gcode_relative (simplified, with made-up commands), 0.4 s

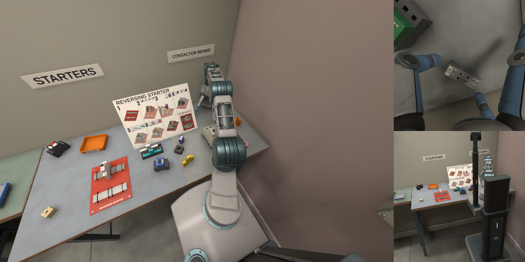R 702 -259 57, 0 0 -100, 91 41 0, 96, tips 0 -57 157, 124 0 138, 0 57 157, -124 0 138. Base. Camera 9 132 697, 58 -25 -78, -40 -92 0

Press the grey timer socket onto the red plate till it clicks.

G91 G1 X8.1 Y4.2 Z-14.3 A0.1 B0.0 C8.5 S93.0
M100 (thumb) 0.0 2.5 0.0
M100 (middle) 0.0 -3.0 0.0
